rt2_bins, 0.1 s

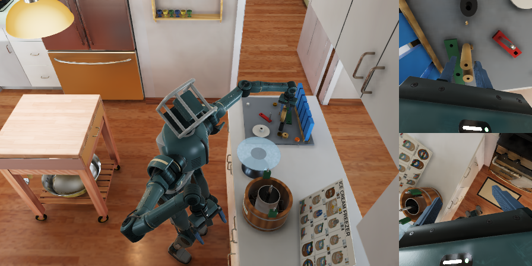R 390 -380 372, 42 0 -91, -32 -94 -15, 110. L 362 724 104, 0 7 -100, -100 0 0, 40. Base. Camera 617 -874 1507, -34 59 -73, 87 50 0

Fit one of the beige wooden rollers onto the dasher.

0 128 128 128 128 128 128 0 128 128 128 128 128 128 210 128 128 128
